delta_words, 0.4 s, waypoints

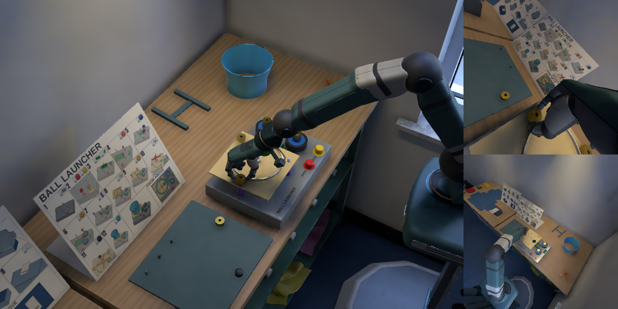R 33 1275 1085, -1 100 -2, -99 0 12, 18, tips 15 24 124, 15 70 125, 6 44 74. Base. Camera 2249, 0 74 68, 100 0 0

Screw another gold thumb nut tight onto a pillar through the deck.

R down 3 away 2 tipnear 9 cw 13 tipleft 4 open 1t500500500i500500500m500500500 B500500500
